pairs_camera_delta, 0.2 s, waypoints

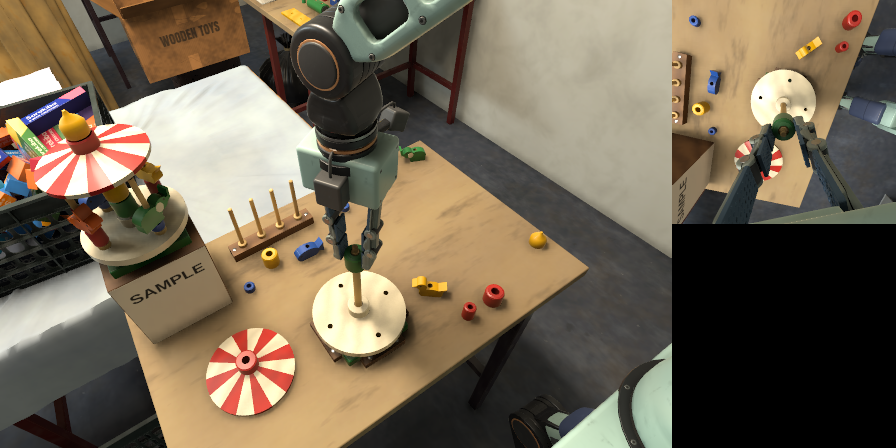R 25 34 570, 7 66 74, 88 30 -36, 30. Base. Camera 656, -7 -66 -75

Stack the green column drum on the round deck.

position x=+3 y=+24 z=+28 rotation rx=+0.1 ry=-0.1 rz=+0.1 grip=-8
